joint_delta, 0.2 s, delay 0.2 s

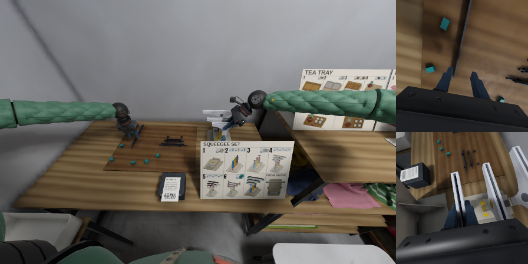R joints 97 48 -109 111 -64 45 134, 712 -79 224, -5 61 -79, 100 8 0, 16. L joints 101 68 -125 104 86 -62 40, 719 503 82, 7 0 -100, 8 -100 1, 42. Torso joints 693. Base. Camera 146 11 697, 73 8 -68, 11 -99 0

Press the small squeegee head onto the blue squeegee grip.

R500500497501498497500484 L454496536469517475471500 T501 B500500500
